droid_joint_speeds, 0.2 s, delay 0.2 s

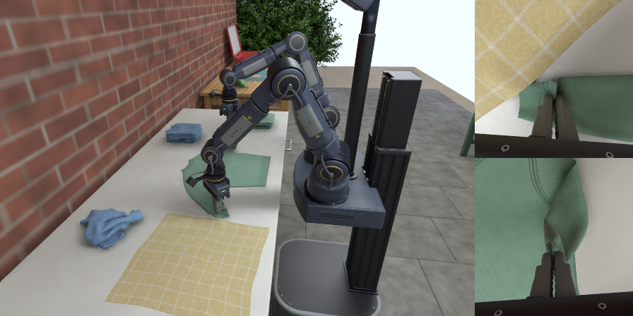R joints -19 27 -4 91 -19 69 36, 472 -142 943, 0 0 -100, -23 -97 0, 3. L joints -4 28 -19 107 -16 43 39, 434 299 814, 0 0 -100, 64 -77 0, 4. Torso joints 430. Base. Camera 196 1135 1457, 17 -87 -46, -98 -18 -3

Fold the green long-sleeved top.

[-0.10, 0.30, 0.09, -0.13, -0.01, -0.14, -0.02, 0.99, 0.00, 0.00, 0.00, 0.00, 0.00, 0.00, 0.00, 0.97, 0.000, 0.000, 0.000, 0.00]
